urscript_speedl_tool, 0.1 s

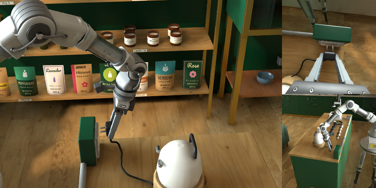R -101 810 1023, -31 95 -2, -7 0 100, 35. Camera 910, 0 55 84, 100 1 0

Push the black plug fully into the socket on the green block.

speedl(in_tool([-0.049, 0.003, 0.114, 0.01, 0.23, 0.00]), a=5)
rq_move(172)
